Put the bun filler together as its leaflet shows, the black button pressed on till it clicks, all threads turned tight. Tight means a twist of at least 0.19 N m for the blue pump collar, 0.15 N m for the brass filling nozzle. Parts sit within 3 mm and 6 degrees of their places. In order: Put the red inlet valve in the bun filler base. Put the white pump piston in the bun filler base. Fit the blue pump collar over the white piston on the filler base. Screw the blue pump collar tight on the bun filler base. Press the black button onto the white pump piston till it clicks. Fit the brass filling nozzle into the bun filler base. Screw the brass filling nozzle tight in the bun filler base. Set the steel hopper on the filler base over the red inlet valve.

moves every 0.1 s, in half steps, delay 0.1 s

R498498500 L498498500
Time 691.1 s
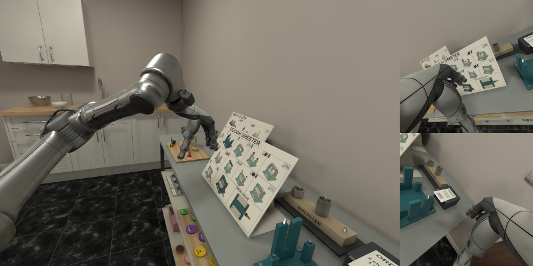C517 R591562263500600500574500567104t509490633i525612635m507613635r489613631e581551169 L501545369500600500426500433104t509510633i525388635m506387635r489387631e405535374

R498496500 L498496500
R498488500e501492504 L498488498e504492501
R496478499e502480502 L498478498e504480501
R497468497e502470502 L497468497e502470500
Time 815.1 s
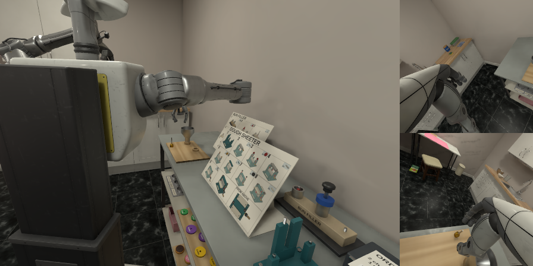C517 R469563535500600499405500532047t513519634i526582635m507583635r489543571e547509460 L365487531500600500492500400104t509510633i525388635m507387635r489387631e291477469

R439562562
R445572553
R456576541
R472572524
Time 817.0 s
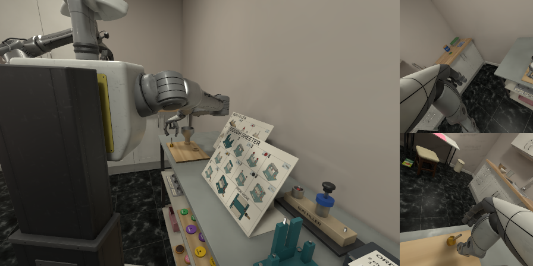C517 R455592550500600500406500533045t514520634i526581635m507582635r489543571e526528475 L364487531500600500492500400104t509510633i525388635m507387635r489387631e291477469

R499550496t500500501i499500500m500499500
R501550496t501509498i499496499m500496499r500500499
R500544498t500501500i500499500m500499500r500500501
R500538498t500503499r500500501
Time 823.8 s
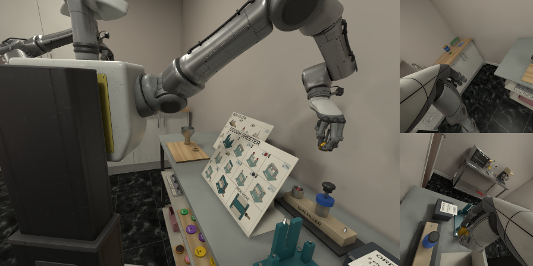C517 R601542378499600500494500400017t516535634i526568635m507568635r489547560e544452356 L365487531500600500492500400104t509510633i525388635m507387635r489387631e291477469

R556566433498466498500t501519494m499491496
R548580443498466498500t501519494
R537590453498464498500t501519494
R528598465500464498500t501520494e526532510
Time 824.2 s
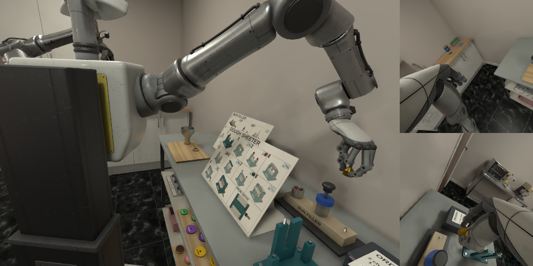C517 R614560364499600499522500402017t516534634i525568635m506568635r489547560e548458355 L365487531500600500492500400104t509510633i525388635m507387635r489387631e291477469

R521602472500466498500t501520494m500492497e531536515
R513604480500466498500t501520494e535538526
R507602485498468498500t501520493i498489496e539538538
R504588491498474498500t501520493
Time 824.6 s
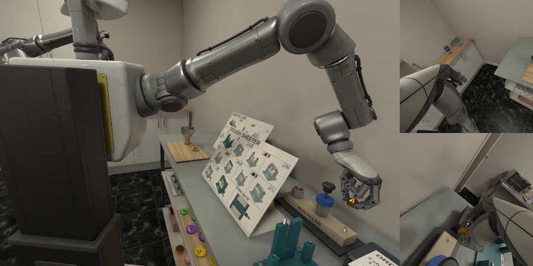C517 R617580360499600500543500410017t516534634i525568635m507568635r489547560e553464358 L365487531500600500492500400104t509510633i525388635m507387635r489387631e291477469

R503570497500482498500t501520493
R499546496500490500500t501519493e525522543
R497526495500494500500t500519494e517512535
Rt500519494
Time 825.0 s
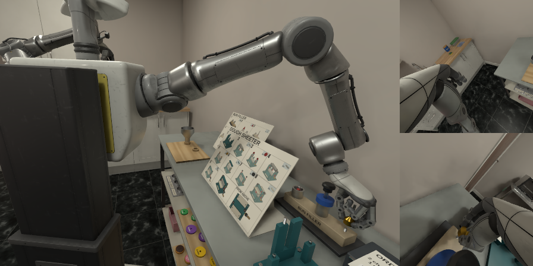C517 R618594360499600499553500415017t516535634i525568635m507568635r489547560e560471367 L365487531500600500492500400104t509510633i525388635m507387635r489387631e291477469

R498500498t500519494
R498498498t500520494
Rt500520494
Rt500520494
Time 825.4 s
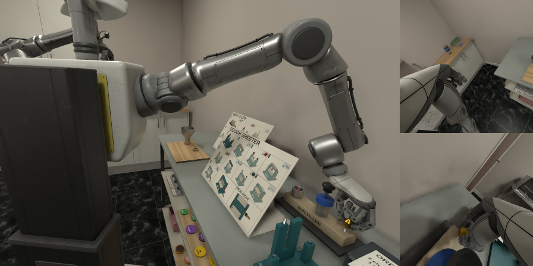C517 R617595360499600500553500415017t516534634i525568635m507568635r489547560e561471369 L365487531500600500492500400104t509510633i525388635m507387635r489387631e291477469

R501498494500500498500t500520493
R502496490t500520493
R500500490t500520493
R499504494t500520493e507504516
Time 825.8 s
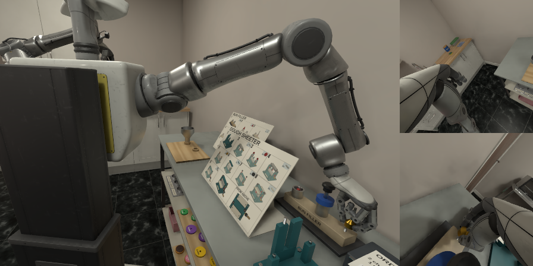C517 R618595359500600500553500415017t516535634i525568635m507568635r489547560e561471369 L365487531500600500492500400104t509510633i525388635m507387635r489387631e291477469

R498508498t500520493
R498510500t500520493
R498510500t500519493
R497508497t500519493
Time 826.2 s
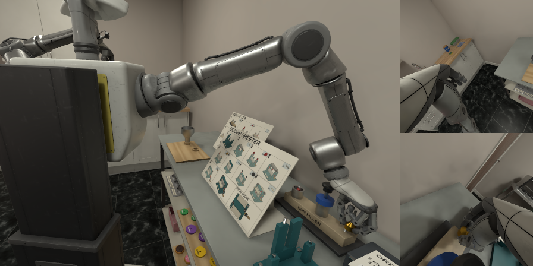C517 R618598358500600500553500415017t516535634i525568635m507568635r489547560e562472372 L365487531500600500492500400104t509510633i525388635m507387635r489387631e291477469

R497508497t500519494
R498512500t500519494
R498498498t500519494
R498496500t499519494
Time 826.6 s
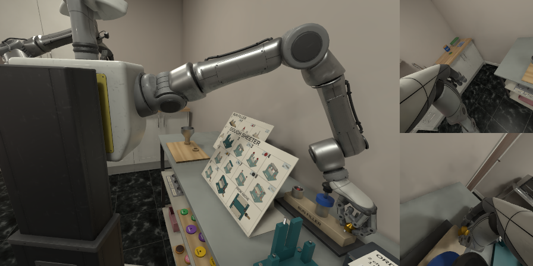C517 R618598358500600500553500415017t516535634i525568635m507568635r489547560e563473374 L365487531500600500492500400104t509510633i525388635m507387635r489387631e291477469

Rt499519494
Rt499519494
Rt499519494
Rt499519494
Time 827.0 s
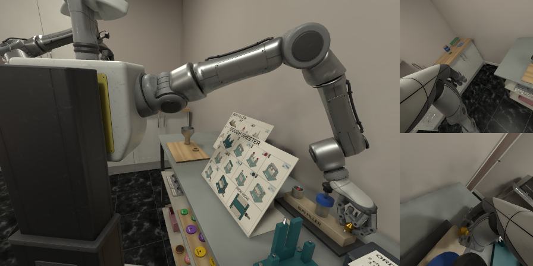C517 R618598358500600500553500415017t516535634i525568635m507568635r489547560e562473373 L365487531500600500492500400104t509510633i525388635m507387635r489387631e291477469

R498494500t499519494
R498484498t499519494
R497478497t499520493
R497484497t499520493
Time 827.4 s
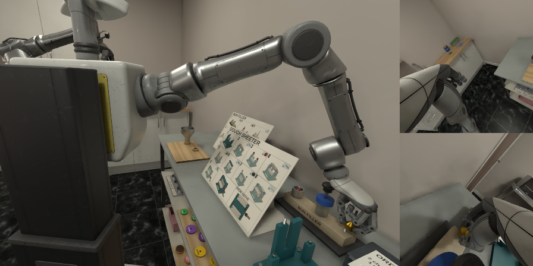C517 R618596358500600500553500415017t516534634i525568635m507568635r489547560e562472372 L365487531500600500492500400104t509510633i525388635m507387635r489387631e291477469

Rt499520493
Rt499520493
Rt499520493
Rt499520493
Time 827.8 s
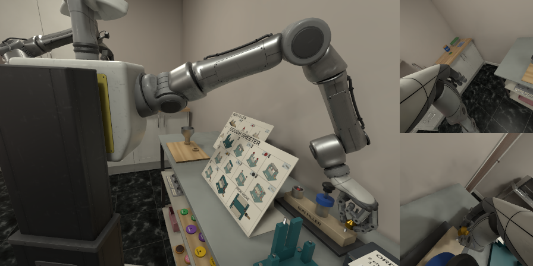C517 R618595358500600500553500415017t516535634i525568635m507568635r489547560e561471371 L365487531500600500492500400104t509510633i525388635m507387635r489387631e291477469

Rt499519493
R494498499t499519493
Rt499519494
Rt499519494i499489497
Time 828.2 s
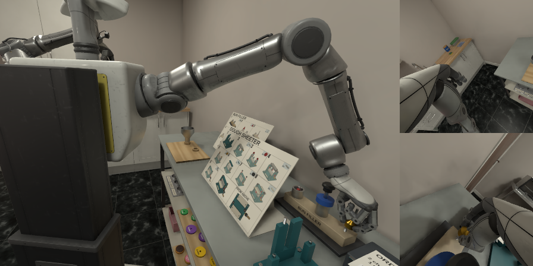C517 R618595358500600500553500415017t516534634i525568635m507568635r489547560e561471371 L365487531500600500492500400104t509510633i525388635m507387635r489387631e291477469

Rt499519494
Rt499520493
Rt499520494
R498498498t499520494
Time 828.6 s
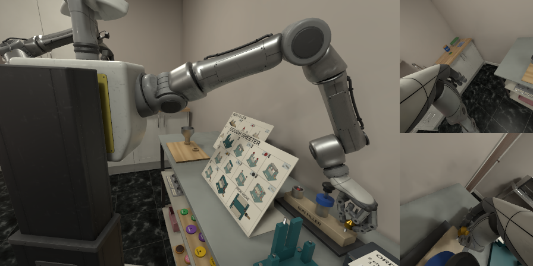C517 R618595358500600500553500415017t516534634i526568635m507568635r489547560e561471371 L365487531500600500492500400104t509510633i525388635m507387635r489387631e291477469

R501502496t499520494e505502515
R501506496t499520493
R500508498t499520493
R498508500t499520493
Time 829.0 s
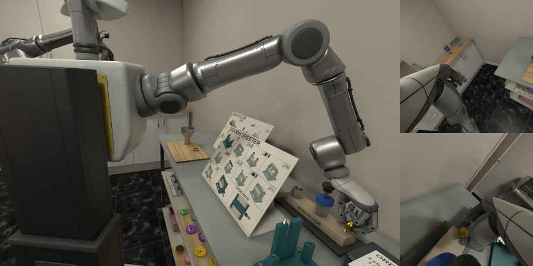C517 R618597358500600500553500415017t516535634i526568635m507568635r489547560e562471373 L365487531500600500492500400104t509510633i525388635m507387635r489387631e291477469

R497508497t499520493
R497508497t499520493
R498510500t499519493
R498498498t499519493
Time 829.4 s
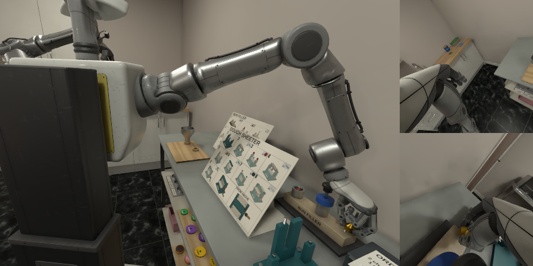C517 R618598358500600500553500415017t516535634i526568635m507568635r489547560e563473374 L365487531500600500492500400104t509510633i525388635m507387635r489387631e291477469

R498496500t499519494
Rt499519494
Rt499519494
Rt499519494
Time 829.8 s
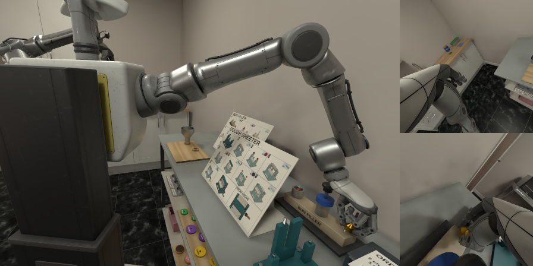C517 R618598358500600500553500415017t516535634i526568635m507568635r489547560e563473374 L365487531500600500492500400104t509510633i525388635m507387635r489387631e291477469

Rt499519494
Rt499519494
R498490498t499519494
R498480498t499519494
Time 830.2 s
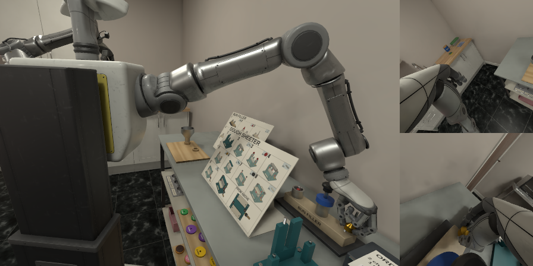C517 R618598358500600500553500415017t516535634i526568635m507568635r489547560e563473374 L365487531500600500492500400104t509510633i525388635m507387635r489387631e291477469

R498480498t499520493
Rt499520493
Rt499520493
Rt499520493
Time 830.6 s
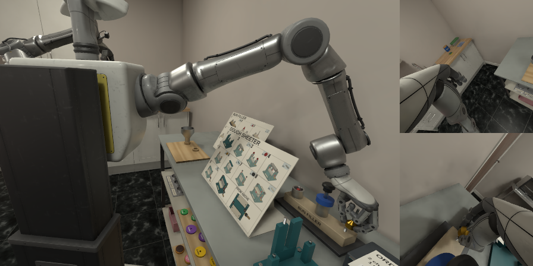C517 R618595358500600500553500415017t516535634i526568635m507568635r489547560e561471373 L365487531500600500492500400104t509510633i525388635m507387635r489387631e291477469

Rt499519493
R496500499t499519493
R496502499t499519494
R496506499t499519494
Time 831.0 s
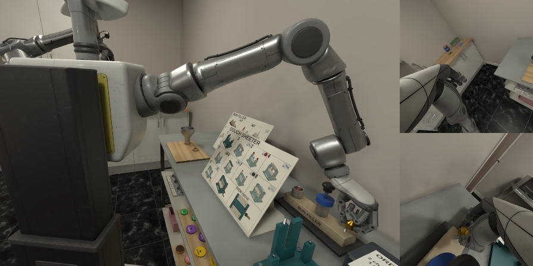C517 R618596358500600500553500415017t516535634i526568635m507568635r489547560e562471373 L365487531500600500492500400104t509510633i525388635m507387635r489387631e291477469

R498508498t499519494
R498510498t499520494
R498510498t499520494
R498508500t499520493
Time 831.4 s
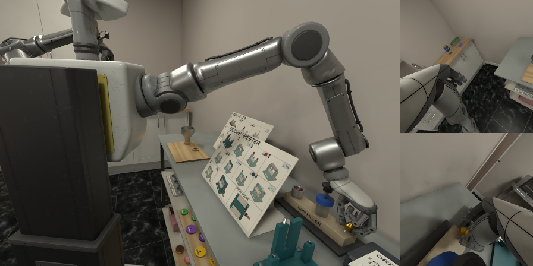C517 R618598358500600500553500415017t516535634i526568635m507568635r489547560e563472374 L365487531500600500492500400104t509510633i525388635m507387635r489387631e291477469

R498496498t499520493
R498496500t499519493i497489496
Rt499519493
Rt499519493
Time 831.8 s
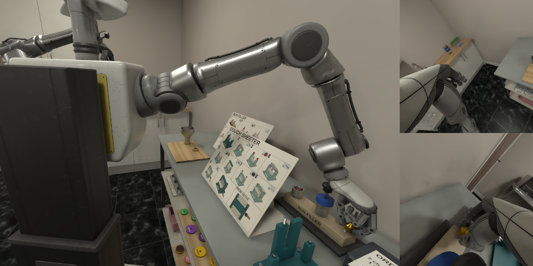C517 R618598358500600500553500415017t516535634i526568635m507568635r489547560e563473375 L365487531500600500492500400104t509510633i525388635m507387635r489387631e291477469

Rt499520494
Rt499520494
Rt499520494
R498496498t499520493
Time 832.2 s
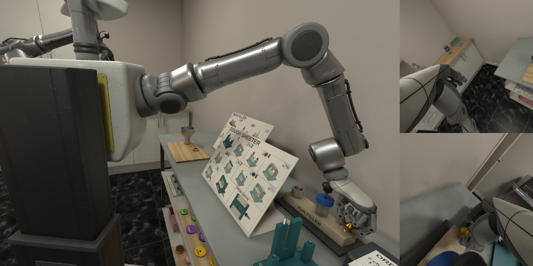C517 R618598358500600500553500415017t516534634i525568635m507568635r489547560e563473375 L365487531500600500492500400104t509510633i525388635m507387635r489387631e291477469

R498492498t499520493
R496490501t499520493
R492492506t499520493
R492496508t499520493
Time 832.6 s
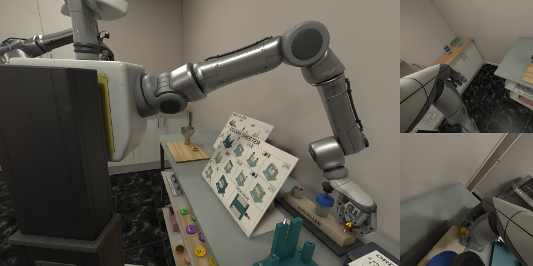C517 R618597359500600500553500415017t516534634i525568635m507568635r489547560e562472374 L365487531500600500492500400104t509510633i525388635m507387635r489387631e291477469

R495500505t498520493
R498504502t498520493
R498508498t498520493
R498508498t498520493
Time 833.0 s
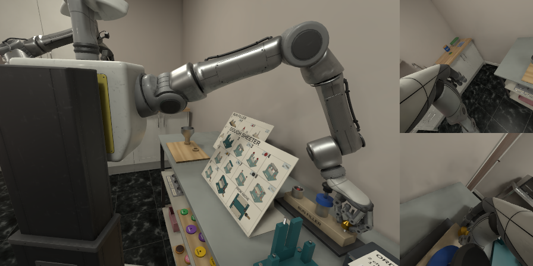C517 R617598360500600500553500415017t516534634i525568635m507568635r489547560e562472374 L365487531500600500492500400104t509510633i525388635m507387635r489387631e291477469

R498508498t498520493
R496508499t498520493
R496504499t498520493
Rt498520493
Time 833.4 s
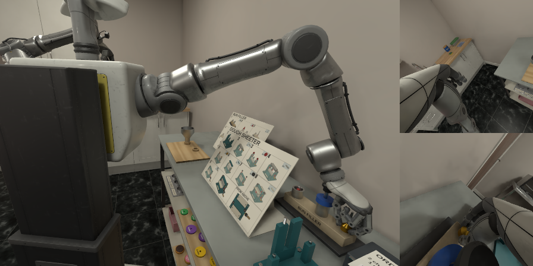C517 R617600360500600500553500415017t516534634i525568635m507568635r489547560e563474376 L365487531500600500492500400104t509510633i525388635m507387635r489387631e291477469

Rt498520493
Rt498520493
R498498498500504500500t498520493
R498498498500536500500t498520493
R498498498500572500500t498520492i499490497m500493497
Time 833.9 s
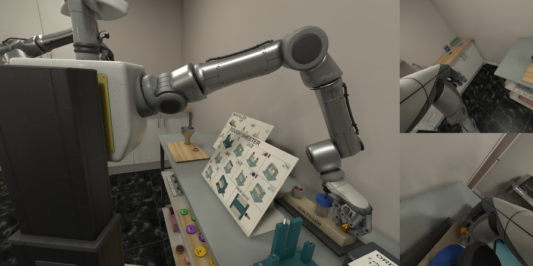C517 R617600360500600500550500413017t516534634i525567635m507567634r489547560e564474376 L365487531500600500492500400104t509510633i525388635m507387635r489387631e291477469

R498498498502590500500t498521492
R498496498502594500500t498521493
R498496498500594500500t498521493m500493498
R499496496500594500500t498521493
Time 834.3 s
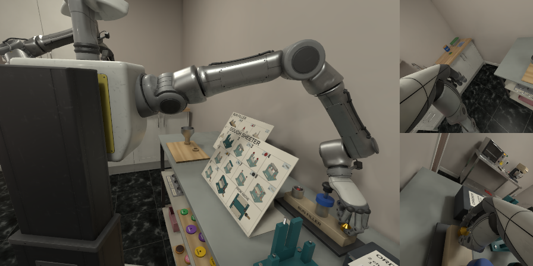C517 R617600360500600500485500401017t516534634i526567635m507567634r489547560e567481381 L365487531500600500492500400104t509510633i525388635m507387635r489387631e291477469

R499496496500596498500t498521493e516560518
R499496496500596498500t498521492
R499496496502594500500t498521493
R499496496502594498500t498521493
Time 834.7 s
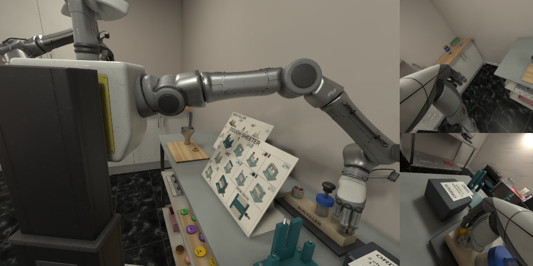C517 R618600360500600499424499435017t516534634i526567635m507567635r489547560e570493386 L365487531500600500492500400104t509510633i525388635m507387635r489387631e291477469

R497496495500594498500t498521493e505566468
R497496495500590498500t498521493
R497496493502560498500t498521493
Rt498521493
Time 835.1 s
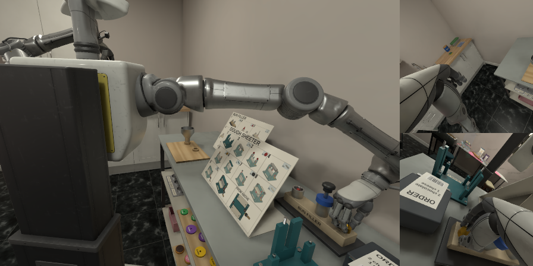C517 R618600360500600499400500495017t516534634i526567635m507568635r489547560e571507381 L365487531500600500492500400104t509510633i525388635m507387635r489387631e291477469

Rt498521493
Rt498521493
Rt499517495i498492498m500494498
R497496497500498500500t499507498i499497499m500498499
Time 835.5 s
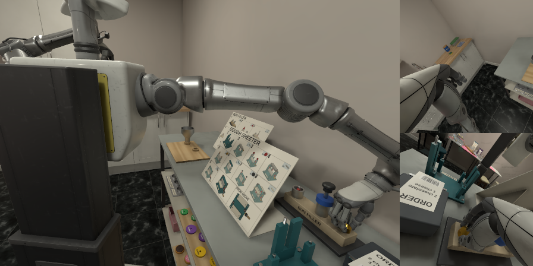C517 R618600360500600500400500499017t516534634i526567635m507568635r489547560e571508379 L365487531500600500492500400104t509510633i525388635m507387635r489387631e291477469

R497496497500496500500t500499500i500501500m500501500
R498496498500494500500
R498496498500488500500i500501500m500501500
R498498498500460498500t500500499i500501500m500501500
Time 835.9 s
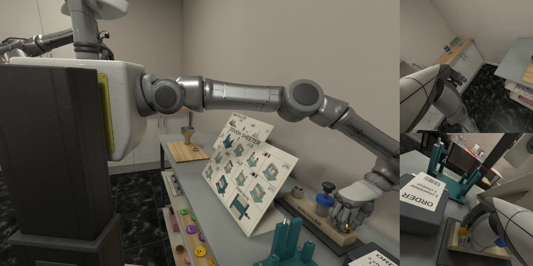C517 R618600359500600500400500495021t515532634i526568635m507569635r489547560e571508379 L365487531500600500492500400104t509510633i525388635m507387635r489387631e291477469

R498498500500426498500t500498500i500503500m500503500
R498496502498408500500t499496500i500504500m500504500
R496496501498404500500i500503500
R496496499500404500500m500501500r500498504
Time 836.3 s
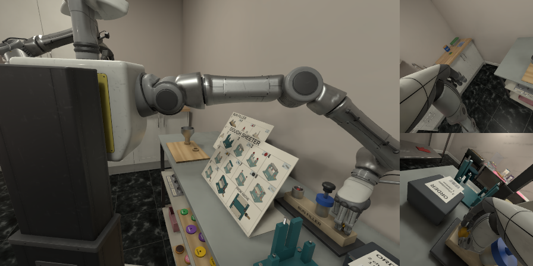C517 R618600360500600500417500445027t515529634i526572635m507573635r489547560e571499384 L365487531500600500492500400104t509510633i525388635m507387635r489387631e291477469

R498496500500404500500r500499505
R498498500498404500500i499501500r500499506
R498498502498404500500r500499506
R498498502500406500500r500499505
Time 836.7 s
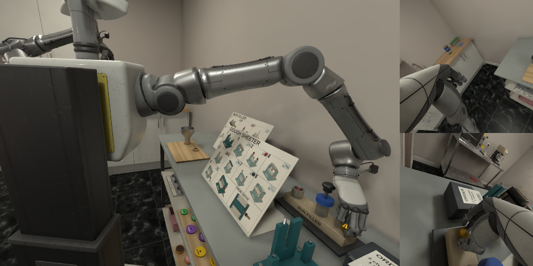C517 R617600359501600500473500404029t515528634i526573635m507573635r489545566e568485383 L365487531500600500492500400104t509510633i525388635m507387635r489387631e291477469

R496496499500406500500r500498504
R496496499500406500500
R496498499500410500500
R496500501500442500500
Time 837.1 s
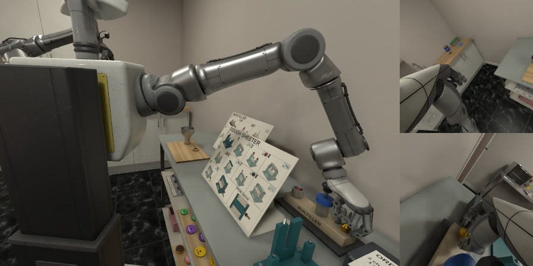C517 R617600360500600500542500409029t515528634i525573635m507573635r489543571e565475381 L365487531500600500492500400104t509510633i525388635m507387635r489387631e291477469

R496498499500478500500
hold
hold
R498498498500504500500t500502500m500499500
